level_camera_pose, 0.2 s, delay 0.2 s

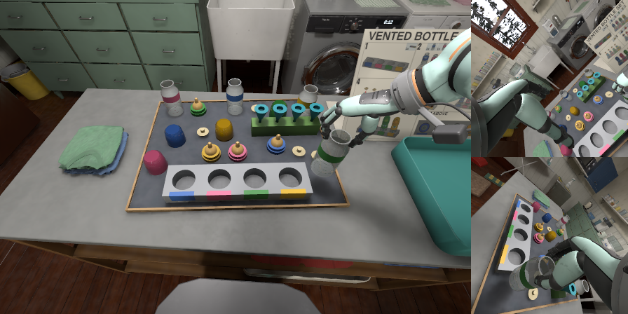R 203 303 267, 0 100 0, -85 0 53, 34, tips 13 16 104, 18 62 105, 3 62 105. L 17 40 253, 0 100 0, -6 0 -100, 81, tips 13 10 103, 18 -89 104, 3 -90 105. Base. Head 3 45. Camera 493, -1 81 59, 100 1 0
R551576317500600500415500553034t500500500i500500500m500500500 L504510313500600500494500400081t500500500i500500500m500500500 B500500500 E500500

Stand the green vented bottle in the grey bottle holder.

R527575316501600500408501539019t501516496i499488497m500494498
